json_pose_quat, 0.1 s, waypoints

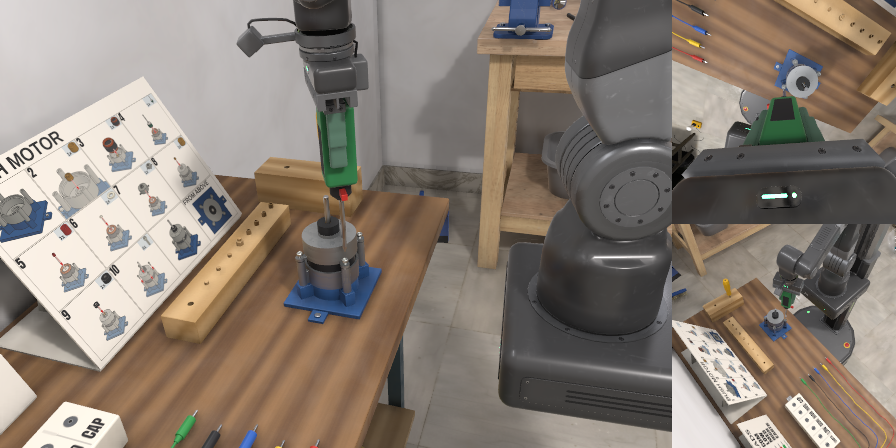R 394 -4 256, 0 0 -100, 43 -90 0, 42. Camera 178 674 579, 27 -81 -52, -96 -27 -7
{"arm": {"position": [0.394, -0.004, 0.256], "rotation": [0.001, 0.975, 0.222, 0.000], "gripper": 0.042}}

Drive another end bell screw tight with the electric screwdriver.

{"arm": {"position": [0.394, -0.003, 0.241], "gripper": 0.032}}
